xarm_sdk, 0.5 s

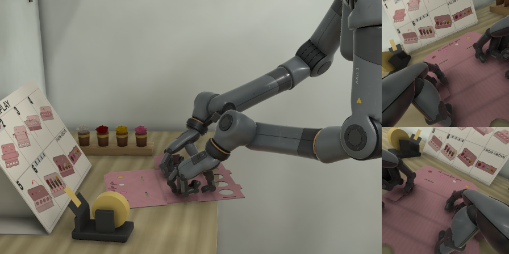R 529 -2 1, -20 28 -94, 89 45 -5, 29, tips 17 16 108, 27 78 109, 6 44 75, -13 41 66. L 470 113 7, 6 -20 -98, -89 -45 4, 29, tips 17 -15 108, 27 -77 110, 6 -44 75, -13 -40 67. Base. Camera 96 1430 618, 26 -92 -30, -96 -27 -1
right.set_servo_cartesian([529.3, -2.0, 0.9, -176.7, -19.8, 115.4])
right.set_gripper_position(253)
right.move_thumb(16.9, 15.6, 107.9)
right.move_index(26.8, 77.6, 108.8)
right.move_middle(5.6, 43.7, 74.7)
right.move_ring(-13.2, 40.8, 66.4)
left.set_servo_cartesian([469.9, 113.0, 7.0, 177.9, -11.8, -62.9])
left.set_gripper_position(254)
left.move_thumb(17.2, -15.4, 107.8)
left.move_index(26.7, -77.2, 109.6)
left.move_middle(5.6, -43.9, 75.2)
left.move_ring(-13.1, -40.2, 66.9)
base.move(0.0, 0.0, 0.0)

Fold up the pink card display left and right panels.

right.set_servo_cartesian([528.5, -3.7, -8.0, -175.6, -19.6, 115.0])
right.set_gripper_position(309)
right.move_thumb(16.1, 13.2, 108.0)
right.move_index(27.8, 85.6, 112.8)
right.move_middle(5.6, 43.7, 74.8)
right.move_ring(-13.1, 40.9, 66.5)
left.set_servo_cartesian([457.0, 141.7, 40.5, 177.4, -5.9, -63.3])
left.set_gripper_position(256)
left.move_thumb(17.3, -15.6, 108.1)
left.move_index(26.8, -77.9, 109.3)
left.move_middle(5.6, -44.6, 74.9)
left.move_ring(-13.1, -40.2, 67.4)
